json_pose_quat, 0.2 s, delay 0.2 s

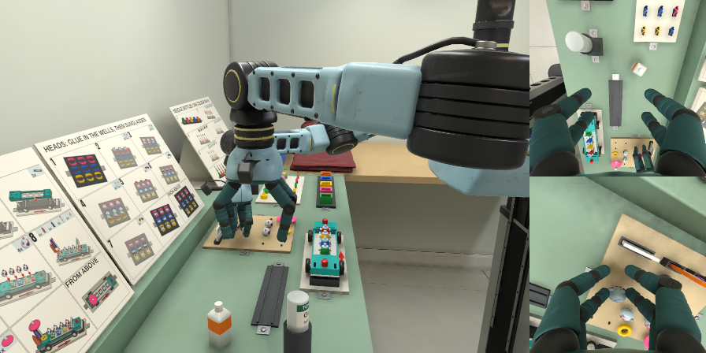R 567 -73 45, 3 2 -100, 44 -90 -1, 18, tips 19 -17 131, 19 17 131, -19 18 131, -19 -19 132. L 453 259 201, 0 0 -100, 100 2 0, 69, tips 19 43 131, 19 -43 131, -19 -43 131, -19 43 131. Base. Camera 345 814 450, 16 -95 -28, -99 -16 -1
{"right": {"position": [0.567, -0.073, 0.045], "rotation": [0.009, -0.974, -0.225, -0.017], "gripper": 0.018, "thumb": [0.019, -0.017, 0.131], "index": [0.019, 0.017, 0.131], "middle": [-0.019, 0.018, 0.131], "ring": [-0.019, -0.019, 0.132]}, "left": {"position": [0.453, 0.259, 0.201], "rotation": [0.001, 0.700, 0.714, -0.002], "gripper": 0.069, "thumb": [0.019, 0.043, 0.131], "index": [0.019, -0.043, 0.131], "middle": [-0.019, -0.043, 0.131], "ring": [-0.019, 0.043, 0.131]}, "base": [0.000, 0.000, 0.000]}

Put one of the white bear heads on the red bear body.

{"right": {"position": [0.565, -0.076, 0.056], "rotation": [0.027, -0.967, -0.224, -0.121], "thumb": [0.019, -0.018, 0.131], "middle": [-0.019, 0.008, 0.128], "ring": [-0.019, -0.006, 0.128]}, "left": {"position": [0.453, 0.259, 0.202], "rotation": [0.000, 0.700, 0.714, -0.001], "gripper": 0.070, "index": [0.019, -0.042, 0.131]}}
